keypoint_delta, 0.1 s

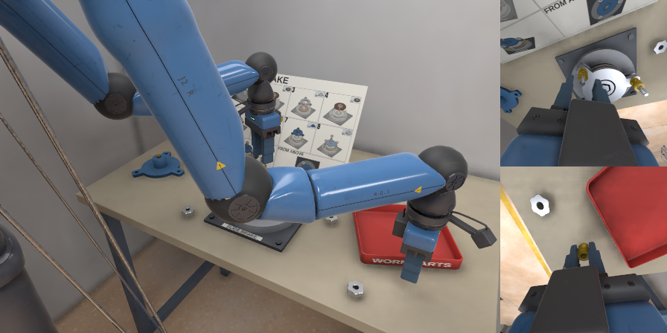R 281 533 481, -1 100 0, 52 0 85, 21. L 13 460 815, -1 100 0, 48 0 -88, 38. Base. Camera 586, -2 52 85, 100 4 0

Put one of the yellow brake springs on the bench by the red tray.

R531523481513501516491501481 L498526501502500499502501499 B500500500
